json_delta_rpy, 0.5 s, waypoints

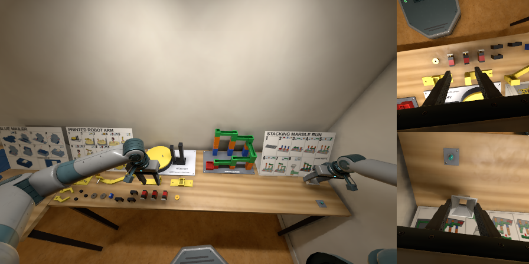R 463 -690 78, 20 -4 -98, 19 98 0, 56. L 463 211 168, 0 0 -100, 9 100 0, 60. Base. Camera 137 -7 814, 72 -4 -69, -6 -100 0

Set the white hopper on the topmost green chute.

{"right": {"position": {"x": 63.1, "y": 196.5, "z": 89.2}, "rotation": {"roll": 0.3, "pitch": 0.0, "yaw": 1.7}, "grip": 0.36}, "left": {"position": {"x": 0.1, "y": -0.3, "z": 0.1}, "rotation": {"roll": -0.1, "pitch": 0.0, "yaw": 0.0}}, "base": {"forward": 0.0, "left": -0.1, "turn_left": 0.0}}
